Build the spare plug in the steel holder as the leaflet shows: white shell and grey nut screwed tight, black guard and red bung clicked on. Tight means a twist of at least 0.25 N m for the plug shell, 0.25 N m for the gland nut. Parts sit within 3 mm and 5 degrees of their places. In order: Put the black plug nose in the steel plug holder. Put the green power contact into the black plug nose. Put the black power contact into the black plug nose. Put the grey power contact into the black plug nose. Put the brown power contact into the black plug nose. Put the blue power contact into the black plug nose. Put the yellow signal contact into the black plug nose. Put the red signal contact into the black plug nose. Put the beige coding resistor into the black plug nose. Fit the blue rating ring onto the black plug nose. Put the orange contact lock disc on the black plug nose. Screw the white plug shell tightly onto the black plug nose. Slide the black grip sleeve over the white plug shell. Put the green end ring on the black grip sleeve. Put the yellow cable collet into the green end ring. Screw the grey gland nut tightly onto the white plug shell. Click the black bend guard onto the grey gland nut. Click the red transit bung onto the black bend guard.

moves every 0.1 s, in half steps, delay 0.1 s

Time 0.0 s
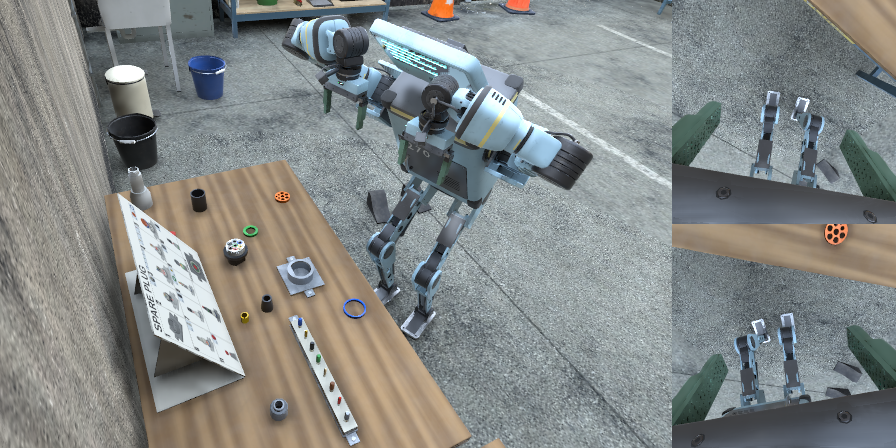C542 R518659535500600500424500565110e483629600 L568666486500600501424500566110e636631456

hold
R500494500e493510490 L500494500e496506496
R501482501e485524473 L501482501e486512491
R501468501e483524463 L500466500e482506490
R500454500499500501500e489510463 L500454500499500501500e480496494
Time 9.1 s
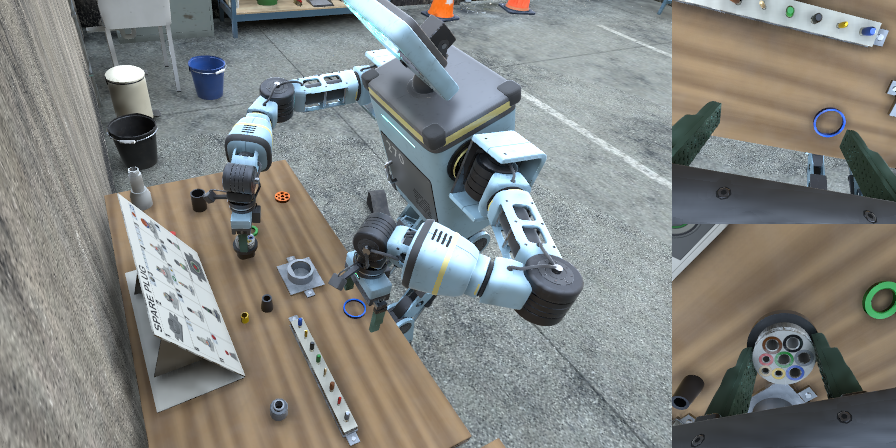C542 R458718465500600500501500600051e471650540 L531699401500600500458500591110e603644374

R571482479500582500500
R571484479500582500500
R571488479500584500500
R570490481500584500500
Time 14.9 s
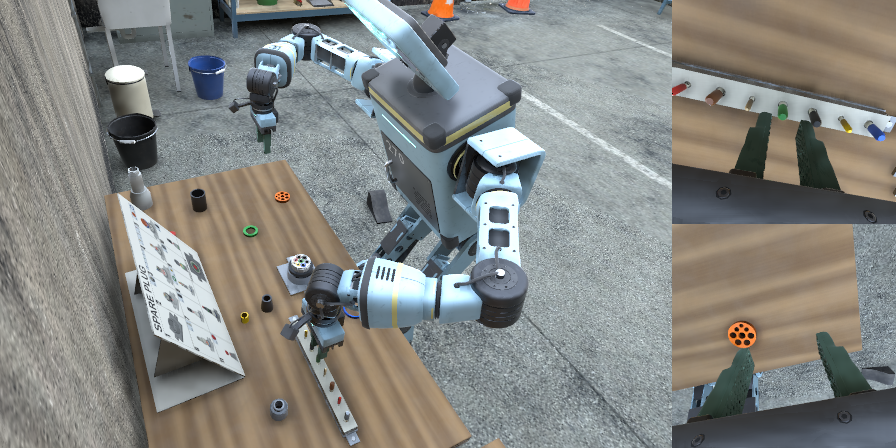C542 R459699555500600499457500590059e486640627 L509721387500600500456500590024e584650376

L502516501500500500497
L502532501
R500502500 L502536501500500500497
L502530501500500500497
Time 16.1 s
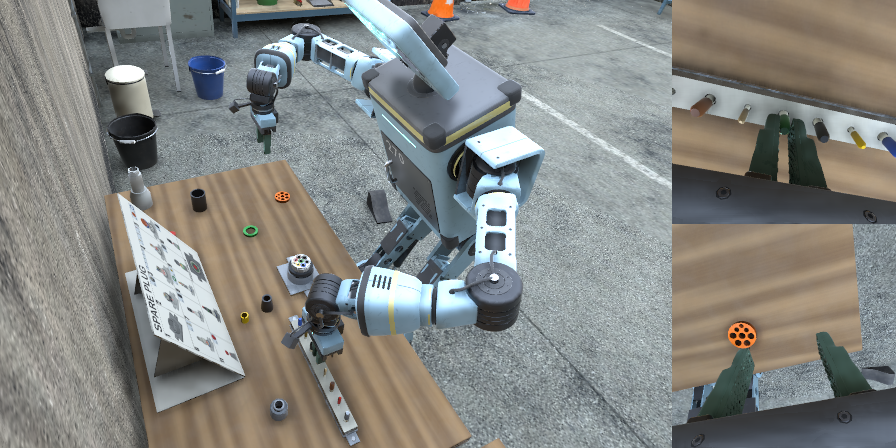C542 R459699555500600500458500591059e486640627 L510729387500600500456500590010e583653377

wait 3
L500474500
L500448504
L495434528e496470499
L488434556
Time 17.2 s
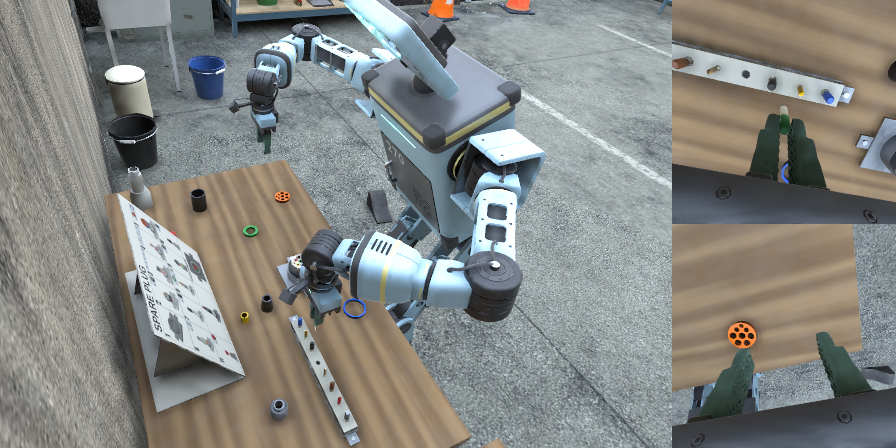C542 R459699555500600500458500591059e486641627 L507711403500600500456500590009e579646377

L479480606e436484524
Re499494497 L477482605e435488528
L479488606e430494534
L478488608
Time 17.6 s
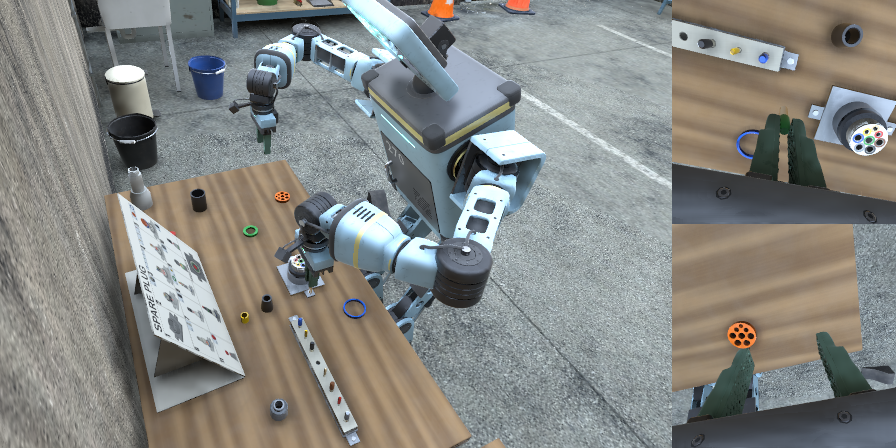C542 R459700555500600500458500591059e486640627 L502706426500600500456500590009e565644383

L479496606
L479498599
L485504576
L491510550
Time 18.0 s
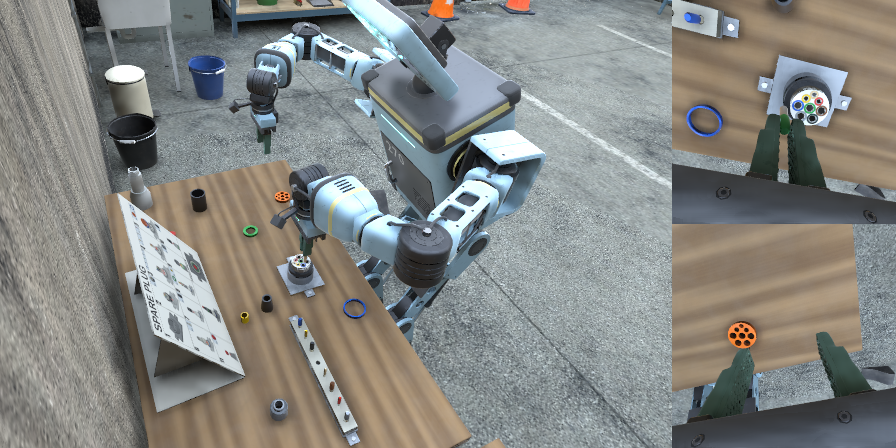C542 R459699555500600500458500591059e486640627 L497705449500600500456500590009e549644393

L495508524
hold
hold
hold
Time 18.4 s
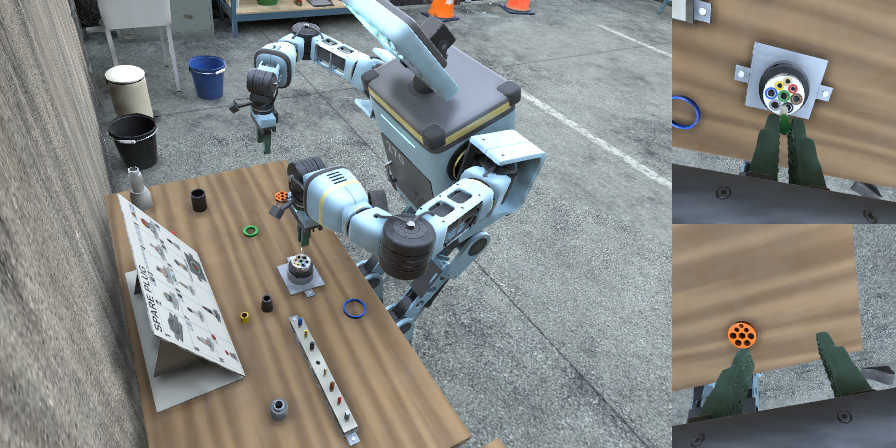C542 R459699555500600500458500591059e486640627 L496706456500600500456500590009e545645397

L500516500e500500500
L499532497
L497536497
L496534499
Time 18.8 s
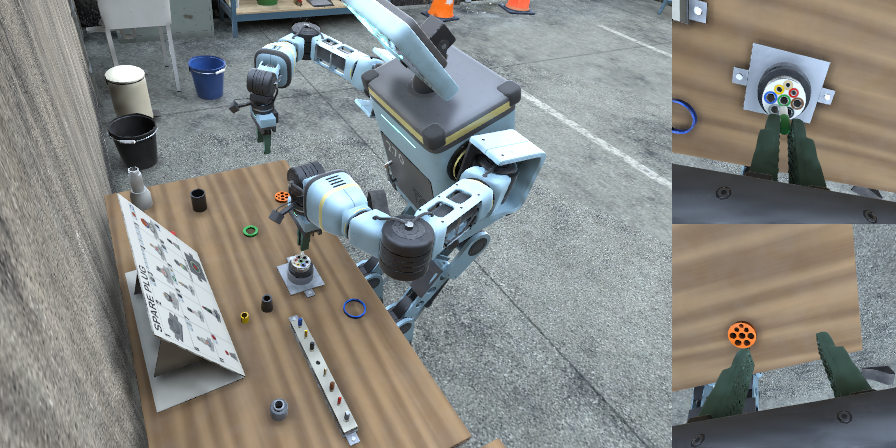C542 R459699555500600500458500591059e486640627 L496710456500600500456500590009e545645397

L498530499
L500528500
L500528500
L500526500
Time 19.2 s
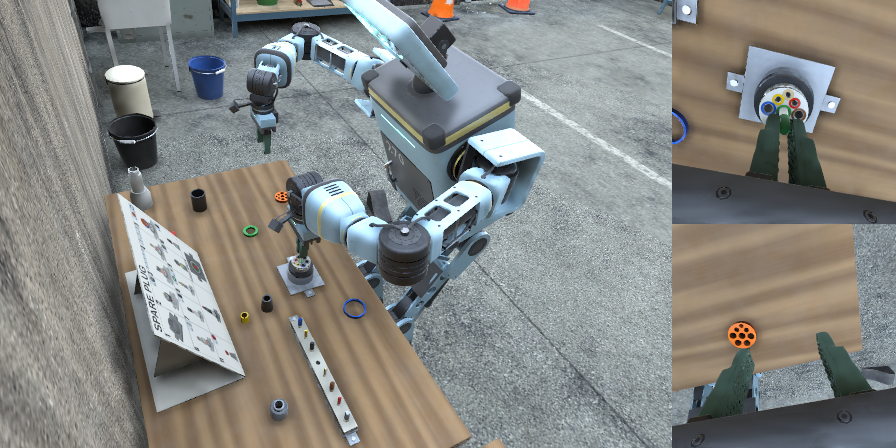C542 R459699555500600500458500591059e486640627 L496717456500600500456500590009e544649397

L500516500
hold
hold
L500500500500500500505
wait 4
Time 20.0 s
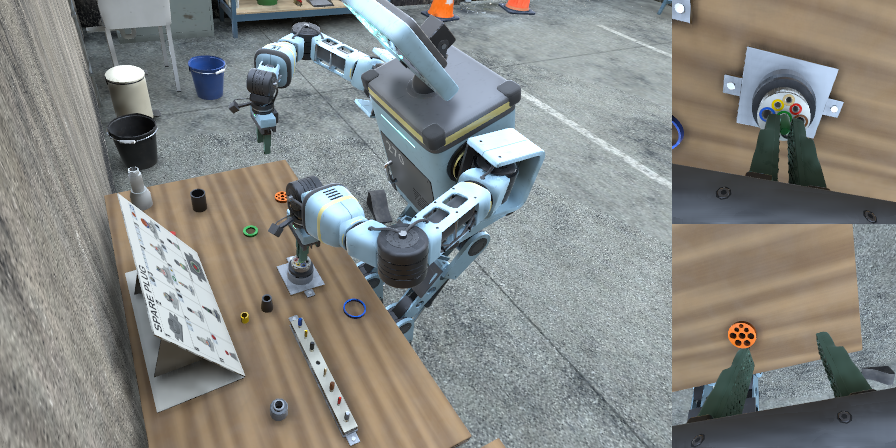C542 R459699555500600500458500591059e486640627 L496720456500600500456500590009e544651397

hold
hold
hold
hold
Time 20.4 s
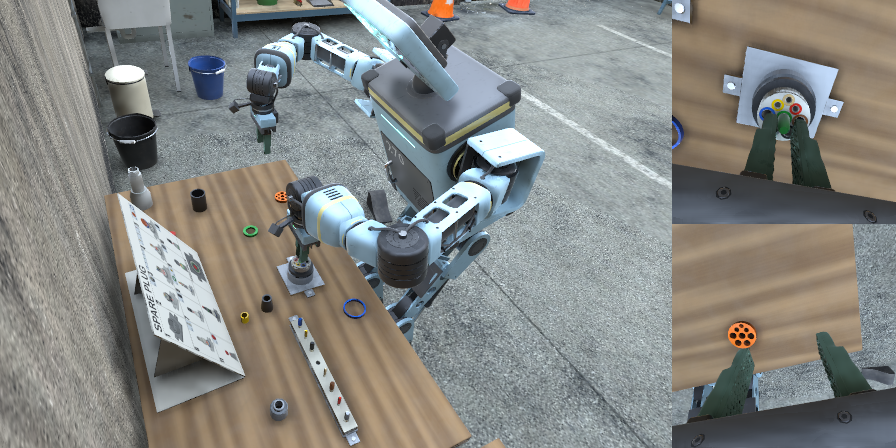C542 R459699555500600500458500591059e486640627 L496720456500600500456500590014e544651397

hold
hold
hold
L500482500
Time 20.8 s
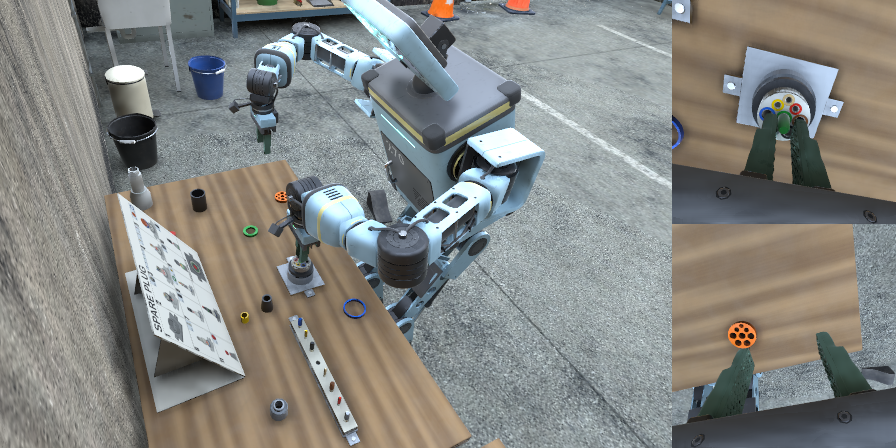C542 R459699555500600500458500591059e486640627 L496720456500600500456500590014e544651397

L502464494
L507462466
L512472432500500500503e545478462
L518488408e560484453
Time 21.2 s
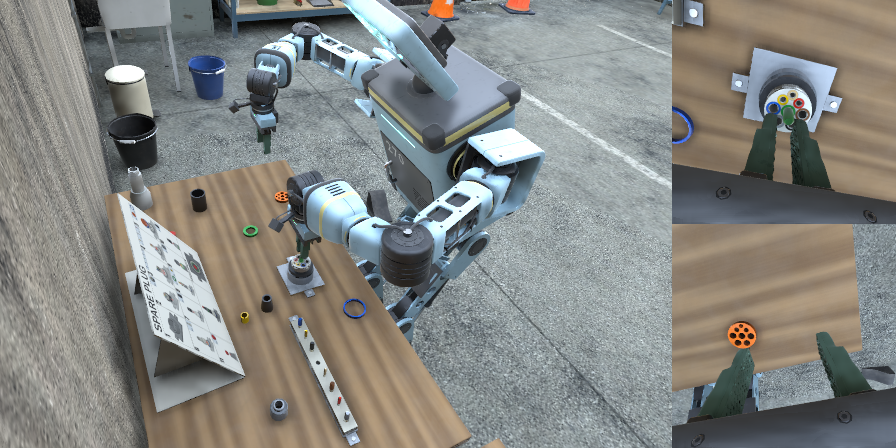C542 R459699555500600499458500591059e486640627 L496714453500600500456500590014e547649395

L520504396500500500504e569496452
R500500500 L523516390e572506456
L519516389e569504463
L520524392e564508470
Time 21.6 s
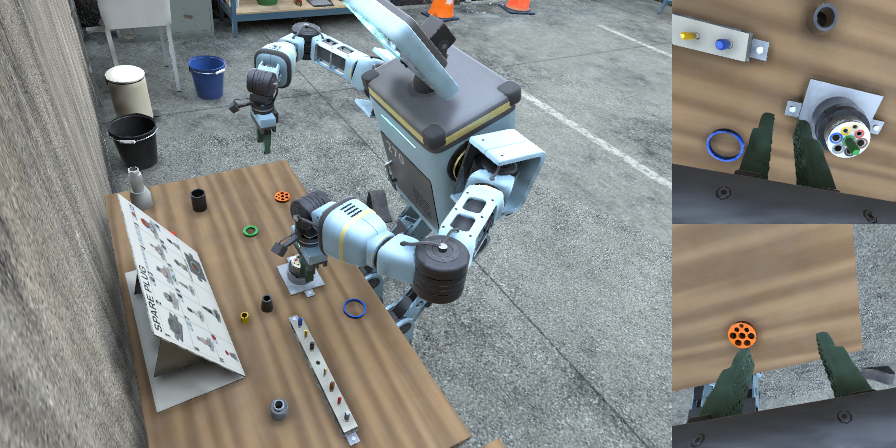C542 R459699555500600499458500591059e486640627 L500713431500600500456500590019e561647385

L519524393500500500504e560508475
L521528394e556510479
L521532401e547510485
L513528425
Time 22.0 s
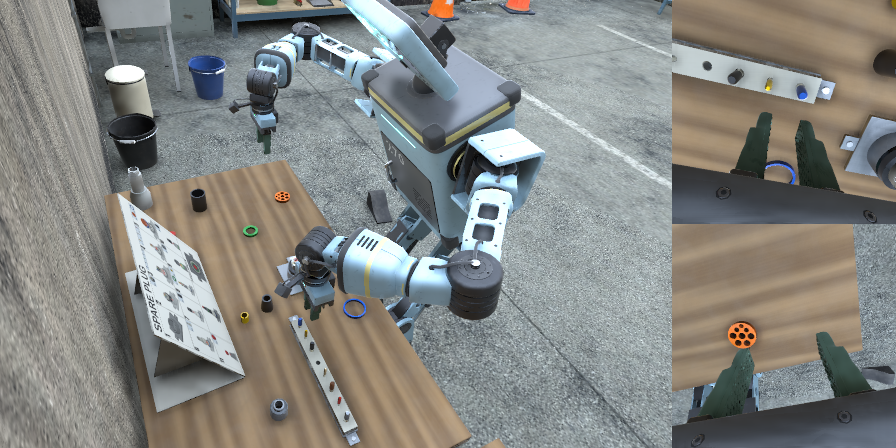C542 R459699555500600500458500591059e486640627 L505719407500600501456499590023e575649379

L508524454
L503514477
hold
hold
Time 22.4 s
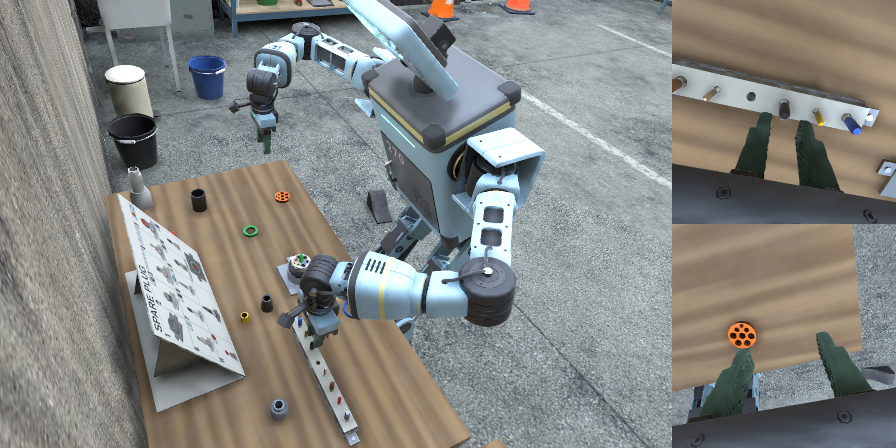C542 R459699555500600500458500591059e486640627 L507724395500600501456499590023e580651377

hold
hold
L499508502498502499497
L499518502500502500497
L500522500500500500497
